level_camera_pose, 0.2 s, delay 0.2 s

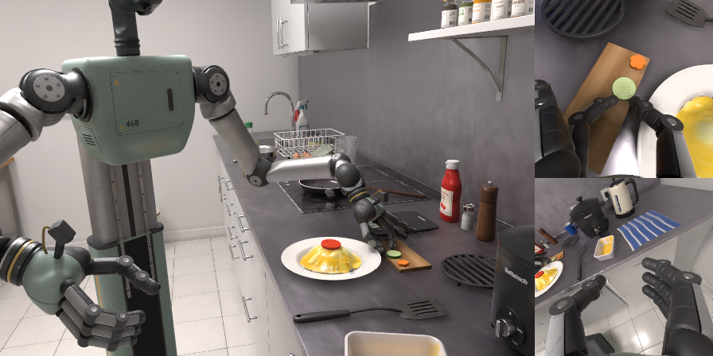R -189 304 515, 90 44 -1, -13 25 -96, 53, tips 0 -36 145, 23 34 147, 0 35 147, -23 35 146. L 309 505 1111, 36 75 -56, -85 2 -52, 15, tips 0 17 145, 23 -101 131, 0 -15 147, -23 -102 129. Base. Camera 531, -1 25 97, 100 5 0
R453576379590544499487525404053t500500500i500500500m500500500r500500500 L577626528536575444415502448015t500500500i500500500m500500500r500500500 B500500500

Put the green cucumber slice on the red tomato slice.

L583626522542575449421503439015t500501499i500498498
